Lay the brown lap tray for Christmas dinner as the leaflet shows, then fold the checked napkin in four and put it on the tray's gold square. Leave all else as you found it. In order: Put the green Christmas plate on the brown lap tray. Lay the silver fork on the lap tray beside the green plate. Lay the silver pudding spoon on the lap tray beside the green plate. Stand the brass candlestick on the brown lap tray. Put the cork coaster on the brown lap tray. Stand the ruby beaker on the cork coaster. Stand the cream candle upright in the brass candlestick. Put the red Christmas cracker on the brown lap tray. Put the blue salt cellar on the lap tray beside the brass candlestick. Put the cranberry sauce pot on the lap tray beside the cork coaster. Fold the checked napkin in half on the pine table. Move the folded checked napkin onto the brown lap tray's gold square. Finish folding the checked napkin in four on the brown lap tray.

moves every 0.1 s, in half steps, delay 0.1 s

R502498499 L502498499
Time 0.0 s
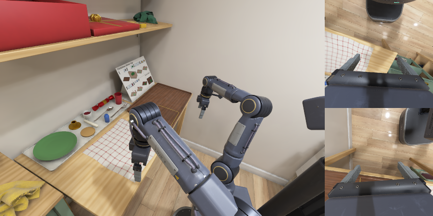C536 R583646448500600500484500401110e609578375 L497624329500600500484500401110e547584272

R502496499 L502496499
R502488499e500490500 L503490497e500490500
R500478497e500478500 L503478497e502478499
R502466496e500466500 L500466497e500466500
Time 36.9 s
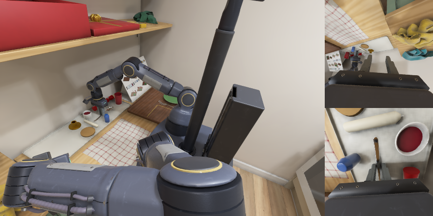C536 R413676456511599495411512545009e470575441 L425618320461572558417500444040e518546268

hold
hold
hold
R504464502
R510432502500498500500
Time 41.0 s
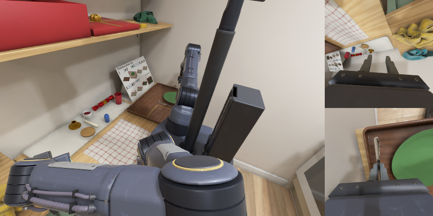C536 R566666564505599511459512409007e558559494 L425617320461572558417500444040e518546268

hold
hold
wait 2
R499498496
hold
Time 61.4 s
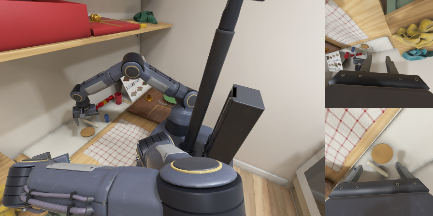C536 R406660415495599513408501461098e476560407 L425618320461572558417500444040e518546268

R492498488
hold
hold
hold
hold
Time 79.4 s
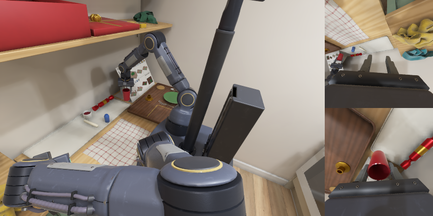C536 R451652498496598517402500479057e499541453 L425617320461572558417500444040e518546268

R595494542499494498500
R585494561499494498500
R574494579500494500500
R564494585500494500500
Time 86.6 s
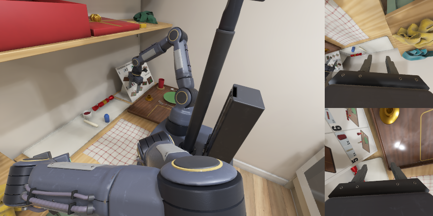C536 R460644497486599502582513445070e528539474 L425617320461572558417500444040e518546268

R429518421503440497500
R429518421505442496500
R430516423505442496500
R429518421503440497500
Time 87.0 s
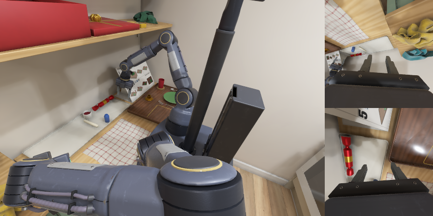C536 R444649480489599499598511486070e515544474 L425617320461572558417500444040e518546268

R429518421503440497500
R430518423503442497500
R430518423503442497500
R429518421505440496500
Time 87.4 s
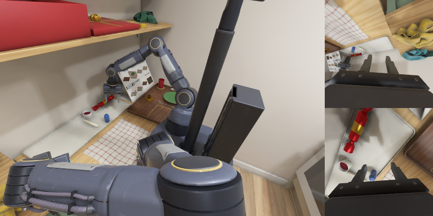C536 R428653464493600497595508531070e501552471 L425617320461572558417500444040e518546268

R427518423506440498500
R429518424504440499500
R431518424503440497500
R430518423503440497500
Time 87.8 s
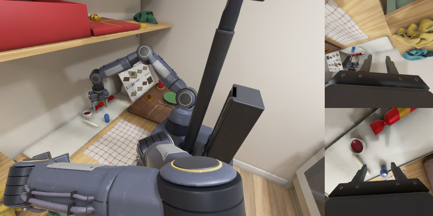C536 R412657447497600498572504570070e486563464 L425617320461572558417500444040e518546268

R433516429503444497500
R445514439503452497500
R467508462503472500500
R491502489501490502500
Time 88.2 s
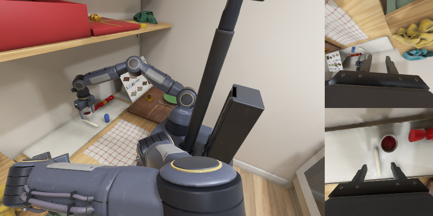C536 R399661432500600500540500591070e472577451 L425618320461572558417500444040e518546268

hold
R503498503
hold
hold
R503498503
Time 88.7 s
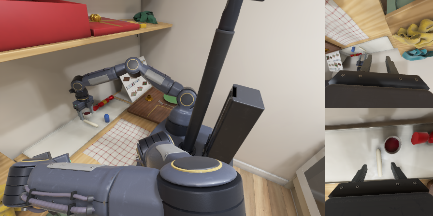C536 R398661432500600500539500592070e471578449 L425618320461572558417500444040e518546268

hold
hold
hold
R498522504500504500497
R494544505
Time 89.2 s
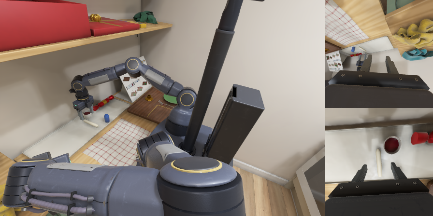C536 R398661433500600500539500592070e472578449 L425618320461572558417500444040e518546268

R494554505500504500500
R497550503
R500544503500502500497
R501536502
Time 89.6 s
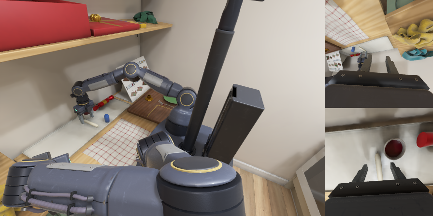C536 R397671433500600500542500591067e469585448 L425618320461572558417500444040e518546268

R501520502501500502497
hold
R503498500498500501497
hold
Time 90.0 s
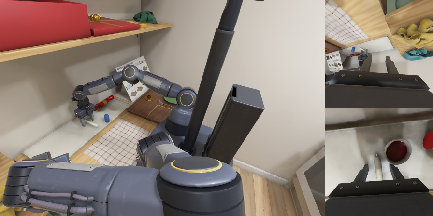C536 R397677434500600501542500591061e468589447 L425618320461572558417500444040e518546268

R503498500500500500497
hold
R503498500500500500497
hold
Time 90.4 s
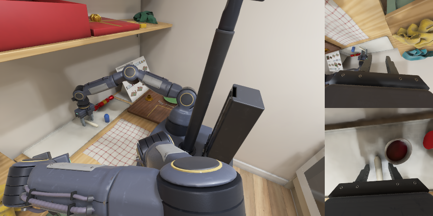C536 R397677433500600500542500591055e468589448 L425618320461572558417500444040e518546268

R501498502500500500495
hold
R503498500500500500495
hold
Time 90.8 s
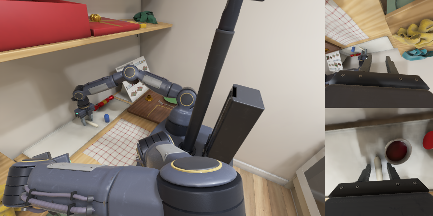C536 R397677433500600500542500591047e468589447 L425618320461572558417500444040e518546268

R503498500500500500495
hold
R501498502500500500495
hold
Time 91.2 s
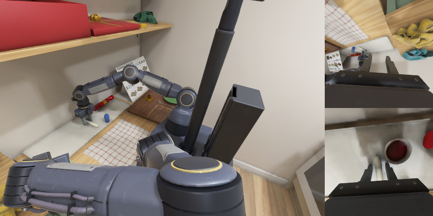C536 R397676433500600500542500591037e468589447 L425618320461572558417500444040e518546268

R503500500498500501495
hold
R501498502500500500495
hold
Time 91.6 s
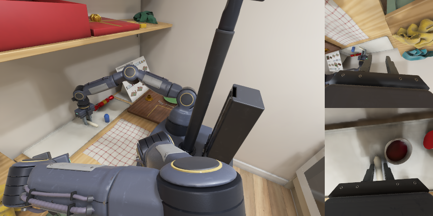C536 R397677433500600500542500591027e469589448 L425618320461572558417500444040e518546268

R503498500500500500495
hold
R503498500500500500495
hold
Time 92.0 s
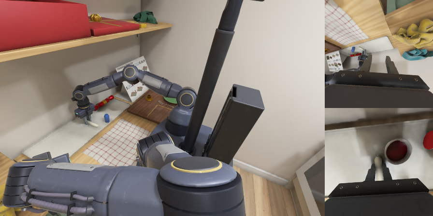C536 R397677433500600500542500591019e468589448 L425618320461572558417500444040e518546268

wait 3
R501464502
R503428503501502502500
R513404512505504503500
R529404528511508506500
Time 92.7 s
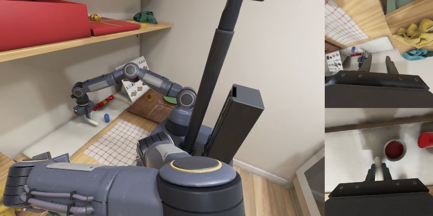C536 R397669434500600500542500591019e470584448 L425618320461572558417500444040e518546268

R547420551520514511500
R566442573530520516500
R575458580534524518500
R578464583536526517500
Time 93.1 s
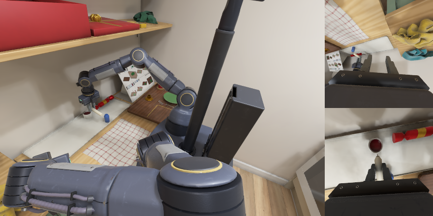C536 R406653443492598515551491585019e480563453 L425618320461572558417500444040e518546268

R581474584536526517500
R582480585537526518500
R581486584537524518500
R581488584537526518500
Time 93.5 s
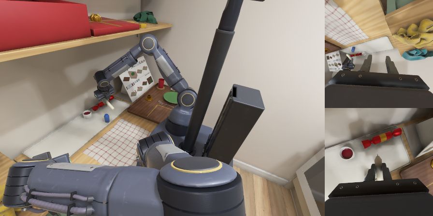C536 R423647462485589543569478569019e492546450 L425618320461572558417500444040e518546268

R584490584537526521500
R582490582537526521500e508486482
R584488581537526518500
R586488584538526520500
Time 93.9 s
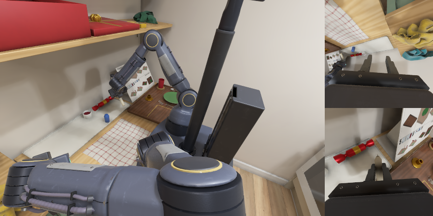C536 R440645479483571568583473548019e496540445 L425617320461572558417500444040e518546268

R585488582537526521500
R585488580537526521500
R588486580538528520500
R588486580538528520500
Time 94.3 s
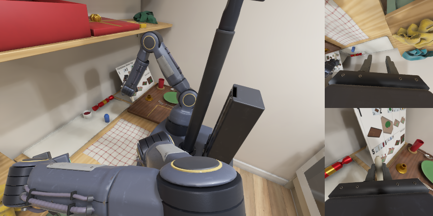C536 R458642497489547588594476524019e493542444 L425617320461572558417500444040e518546268

R587486578537526521500
R590488578537526521500
R591488577538526520500
R588490574536526519500
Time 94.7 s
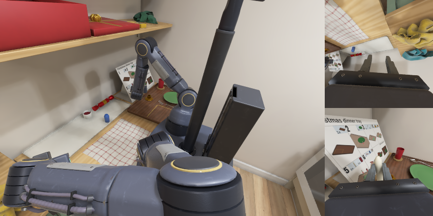C536 R477639514503521598599487500019e486550447 L425617320461572558417500444040e518546268

R566508554526518515500
R544524536516512510500
R522520516510506505500
R508506503
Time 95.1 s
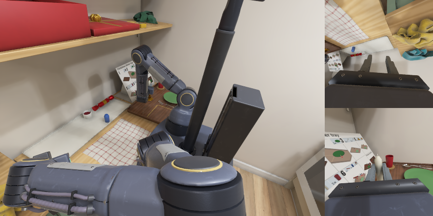C536 R491641526515501599599499485019e480563454 L425617320461572558417500444040e518546268

hold
hold
hold
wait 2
R500502500
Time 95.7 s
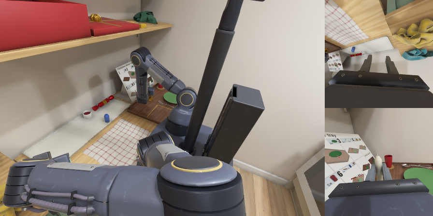C536 R492642526516500599599500484019e480565455 L425617320461572558417500444040e518546268

hold
R503500500
hold
hold
R503514500500502500500e498514510
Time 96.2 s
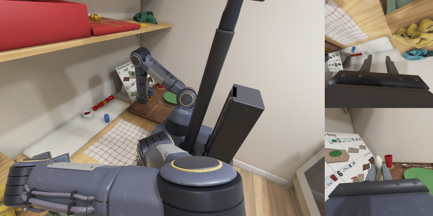C536 R492642526516500599599500484019e479565455 L425617320461572558417500444040e518546268

R503530500
R503530500
R502520499
R502510499
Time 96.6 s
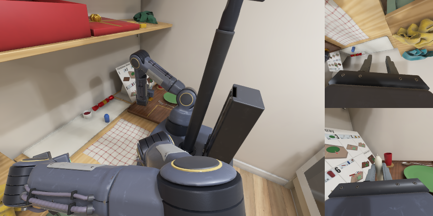C536 R492647527517500599599500483019e478570457 L425617320461572558417500444040e518546268

hold
R503500500
hold
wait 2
R501508502
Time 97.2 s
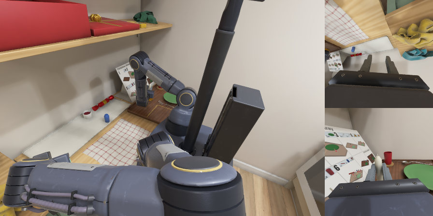C536 R492648526517500599599500483019e477571457 L425617320461572558417500444040e518546268

R501516502
R503520500
R502520499
R503512500
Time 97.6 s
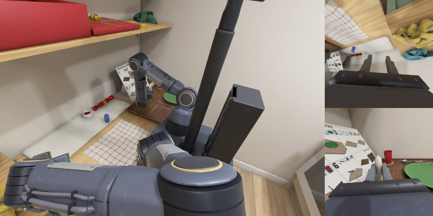C536 R492651526517500599599500483019e476574457 L425617320461572558417500444040e518546268

hold
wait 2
R503506500497500500513
hold
hold
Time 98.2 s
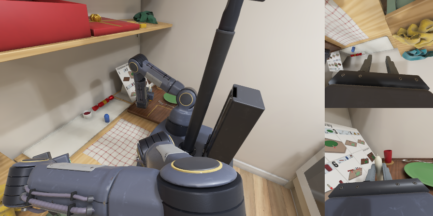C536 R492652526517499599599500483019e476575458 L425618320461572558417500444040e518546268

hold
hold
hold
hold
hold
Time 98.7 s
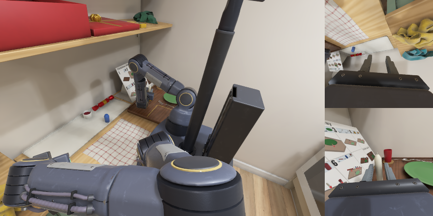C536 R492653526517500599599500483032e476576458 L425617320461572558417500444040e518546268

hold
R495492470500500500515
R486482441497500503500
R459474435484500509500
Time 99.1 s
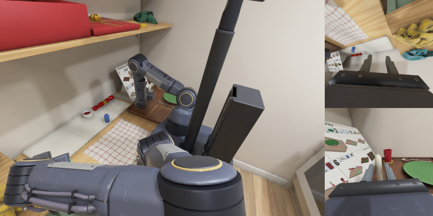C536 R491652522517500599599500483032e476575456 L425617320461572558417500444040e518546268

R434472449471500515500
R415476460459500520500
R406486471453498522500
R398500475450498525500
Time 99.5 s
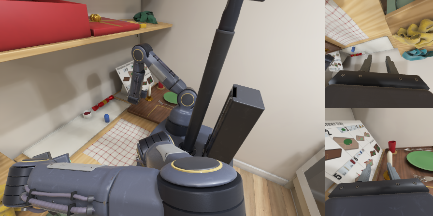C536 R476647511516526595598508482047e482558451 L425618320461572558417500444040e518546268

R398514472450498525500
R394522470449498526500
R396524469449498523500
R397522467449496523500
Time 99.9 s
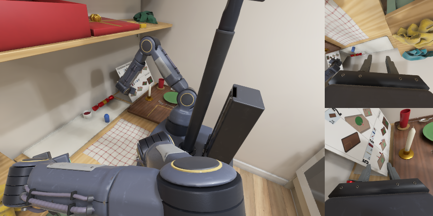C536 R453650505506561579596518478047e492549455 L425617320461572558417500444040e518546268

R396520466449496526500e515516548
R393520466449498526500e509530553
R395522467449498526500
R396520466450498525500
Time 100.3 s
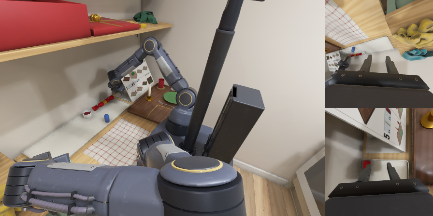C536 R430654498492586551592526471047e494552464 L425617320461572558417500444040e518546268

R398518465449498523500
R407516467453498522500
R424514473460498519500
R459510483478500511500
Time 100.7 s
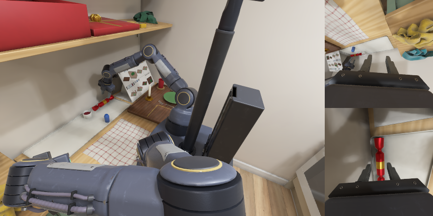C536 R408657491475595519588530463047e493564474 L425617320461572558417500444040e518546268

R489506494493500504500
hold
hold
hold
hold
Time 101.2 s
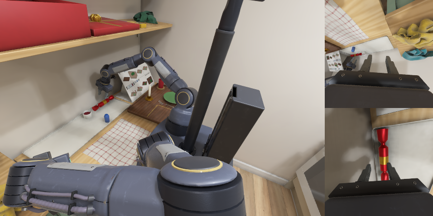C536 R404658489472595513587530461047e492569476 L425617320461572558417500444040e518546268

hold
R506500500
hold
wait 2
R500522500
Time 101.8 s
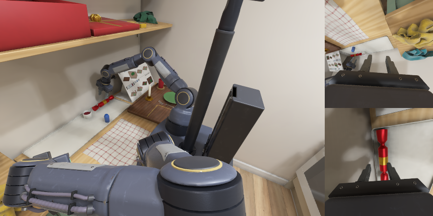C536 R405659490472595513587530461047e492569476 L425617320461572558417500444040e518546268

R500544500
R501552502
R501546502500500503500
R503542500
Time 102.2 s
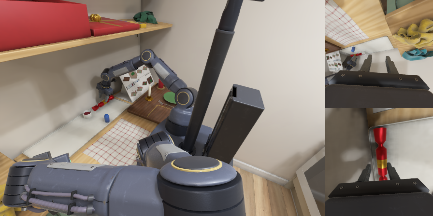C536 R405666490473595513587530461047e490573476 L425617320461572558417500444040e518546268

R503538500
R501522502
R501506502
hold
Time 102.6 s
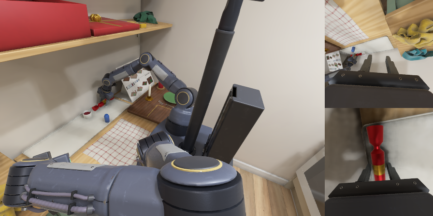C536 R405674490472595512587531461047e488578477 L425617320461572558417500444040e518546268

hold
hold
hold
R500496500
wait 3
